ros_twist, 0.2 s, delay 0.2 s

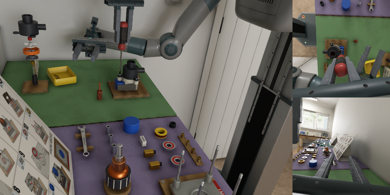R 655 -155 154, 26 97 0, 97 -26 0, 50. L 516 -184 212, 0 0 -100, 98 18 0, 29. Base. Camera 734 712 484, -31 -82 -48, -95 30 10

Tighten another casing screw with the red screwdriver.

right_twist: {linear: {x: 0.003, y: -0.001, z: -0.002}, angular: {x: 0.00, y: 0.00, z: 0.00}}
right_gripper: {position: 0.050}
left_twist: {linear: {x: 0.008, y: 0.001, z: 0.005}, angular: {x: -0.01, y: 0.01, z: 1.86}}
left_gripper: {position: 0.000}
cmd_vel: {linear: {x: 0.000, y: 0.000}, angular: {z: 0.00}}
